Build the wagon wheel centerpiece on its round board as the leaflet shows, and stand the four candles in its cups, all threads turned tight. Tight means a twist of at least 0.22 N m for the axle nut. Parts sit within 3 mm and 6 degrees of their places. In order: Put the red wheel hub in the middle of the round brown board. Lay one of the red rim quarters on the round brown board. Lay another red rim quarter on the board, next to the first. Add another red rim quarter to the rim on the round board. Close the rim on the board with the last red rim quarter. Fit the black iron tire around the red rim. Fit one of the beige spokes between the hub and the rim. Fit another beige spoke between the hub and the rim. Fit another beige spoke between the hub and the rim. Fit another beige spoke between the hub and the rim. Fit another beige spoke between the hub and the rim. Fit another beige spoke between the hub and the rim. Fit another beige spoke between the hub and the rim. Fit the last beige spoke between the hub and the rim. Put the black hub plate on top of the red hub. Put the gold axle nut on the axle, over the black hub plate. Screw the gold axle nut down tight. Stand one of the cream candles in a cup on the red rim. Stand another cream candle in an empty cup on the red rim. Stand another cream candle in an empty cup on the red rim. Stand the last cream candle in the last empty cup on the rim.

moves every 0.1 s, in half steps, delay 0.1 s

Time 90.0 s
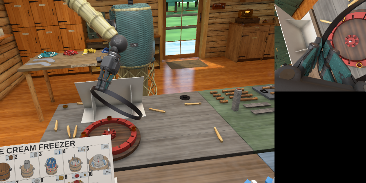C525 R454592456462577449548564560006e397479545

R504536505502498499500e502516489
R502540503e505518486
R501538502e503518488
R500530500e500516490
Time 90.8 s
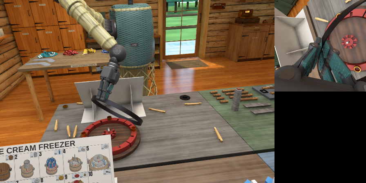C525 R452605454464579451548561563006e397487540

R479530471512500489500e473532493
R475534469512500489500e471536491
R475536469513500488500e471538491
R476538470513500488500e473540490
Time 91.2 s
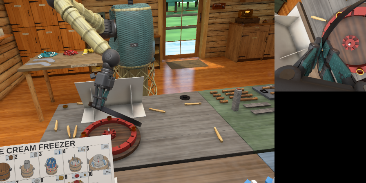C525 R447612448470586458552551568006e392494538

R477538472513500488500e476540490
R478540474513500488500e477544489
R480542475513500488500e479548488
R482542476512500489500e482548488
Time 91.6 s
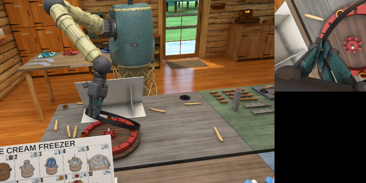C525 R443620442476591466555541572005e387503535

R484544477512500489500e485548489
R483542480512500489500e487546489
R487534485510500490500e489540491
R493524490508500494500e494526495
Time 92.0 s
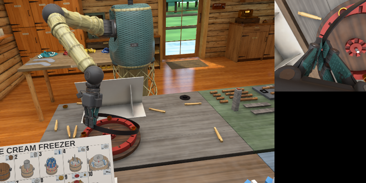C525 R438630436484596476558529576005e384514533

R498514497505500496500e498514497
Re497504500
hold
R501498502
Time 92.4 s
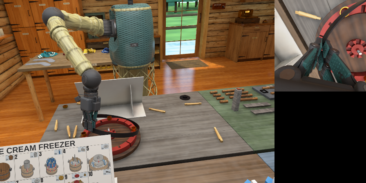C525 R437633435486597478559526577005e383518532

hold
R498506497505500496500
R495516494506500495500
R492526489508500494500
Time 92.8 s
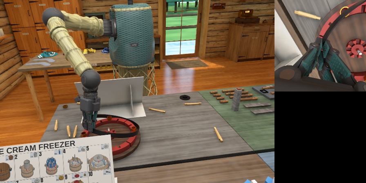C525 R437634435487597479559524577005e383519531

R491534487510498490500
R489538485512498489500
R489534485512500489500e494546495
R492526489511500492500e495542496
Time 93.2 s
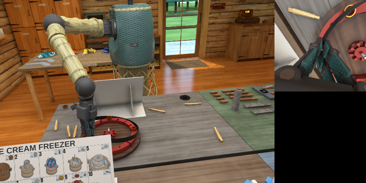C525 R435641432493599486560515579005e383527530

R494520495510500493500
R496510498
hold
R501498502
